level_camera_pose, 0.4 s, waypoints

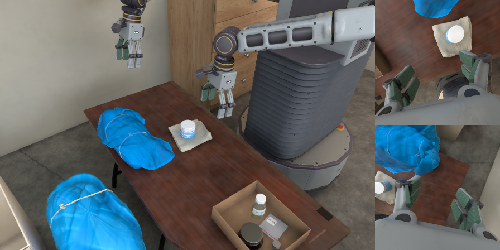R -231 469 960, -20 97 -16, -63 0 78, 80. L 94 545 764, -11 99 -3, -45 -2 89, 98. Camera 724, 0 63 77, 100 0 0
R442617490480597484437500578080 L524636441489599497455498589098

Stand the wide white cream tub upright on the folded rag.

L524636440490599497455498589098
